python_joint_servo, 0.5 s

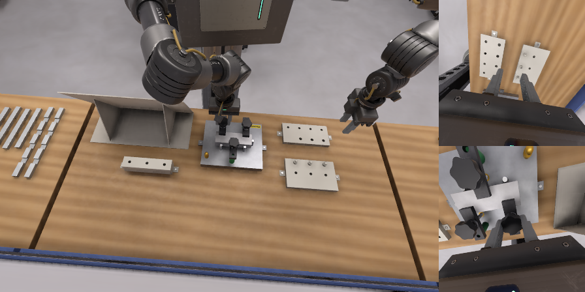R joints 93 -7 -123 126 -61 -17 -134, 298 -42 111, 0 0 -100, -14 -99 0, 36. L joints 109 54 -118 123 -73 3 56, 429 359 227, 0 0 -100, 98 -19 0, 38. Torso joints 876. Base. Camera 811 -139 857, -47 8 -88, 11 99 3
right.servo_j([1.617, -0.128, -2.144, 2.200, -1.060, -0.292, -2.332])
right.gripper.move(0.036)
left.servo_j([1.905, 0.937, -2.068, 2.144, -1.278, 0.046, 0.978])
left.gripper.move(0.038)
torso.move(0.876)
base.move(0.000, 0.000, 0.000)

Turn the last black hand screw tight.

right.servo_j([1.602, -0.118, -2.116, 2.204, -1.098, -0.289, -1.472])
right.gripper.move(0.026)
left.servo_j([1.911, 0.937, -2.066, 2.146, -1.281, 0.051, 0.980])
torso.move(0.874)
